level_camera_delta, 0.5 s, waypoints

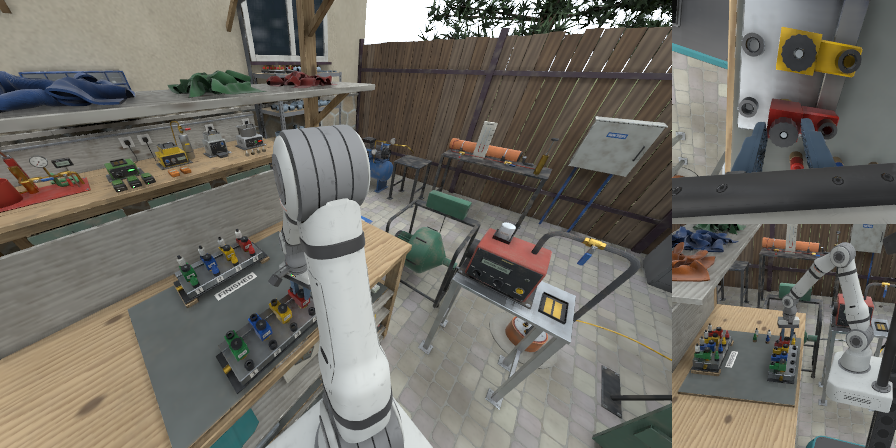R -113 612 469, 0 100 1, -87 0 49, 35. Base. Camera 728, 0 58 81, 100 0 0

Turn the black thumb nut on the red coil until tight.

R500499500500423499486 B500500500
